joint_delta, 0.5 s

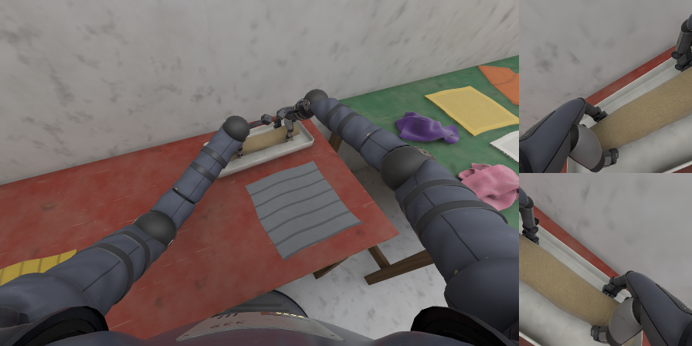R joints 65 15 -68 45 68 -46 -1, 726 -89 837, -4 7 -100, 88 47 0, 45, tips 14 11 124, 24 71 125, 6 71 125, -10 43 56, -22 42 51. L joints 38 4 -36 79 -6 -87 61, 637 85 836, 3 -6 -100, -89 -46 0, 49, tips 14 -18 124, 22 -87 129, 7 -77 126, -10 -43 56, -22 -42 51. Torso joints 705. Base. Head 0 54. Camera 124 0 1407, 58 0 -81, 0 -100 0

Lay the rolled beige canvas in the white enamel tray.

R505463510426518512452485t502526496i499488497m499487496r500500500l500500500 L509496503467500523501485t503480496i500497499m498519495r500500500l500500501 B500500500 E499500
